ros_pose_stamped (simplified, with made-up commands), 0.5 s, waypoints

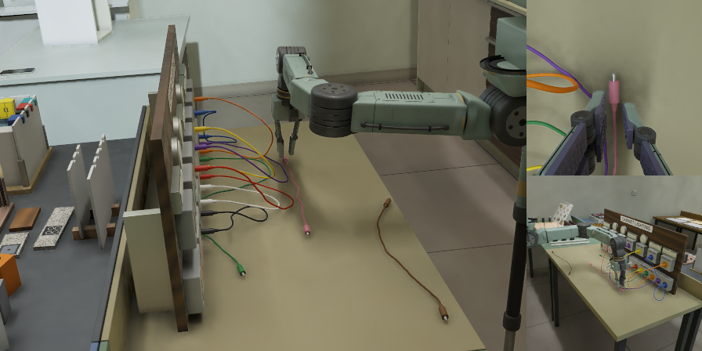R 647 -413 44, 10 -9 -99, -99 -5 -9, 17. Base. Camera 813 1271 723, -5 -91 -41, -99 9 -7
pose: {position: {x: 0.6472, y: -0.4129, z: 0.0441}, orientation: {x: 0.720, y: -0.691, z: 0.067, w: 0.000}}
gripper: {position: 0.0170}
base: {forward: 0.0000, left: 0.0000, turn_left: 0.000}

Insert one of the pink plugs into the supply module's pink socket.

pose: {position: {x: 0.6485, y: -0.4126, z: 0.0211}, orientation: {x: 0.728, y: -0.681, z: 0.077, w: -0.026}}
gripper: {position: 0.0169}
base: {forward: 0.0001, left: -0.0002, turn_left: 0.000}
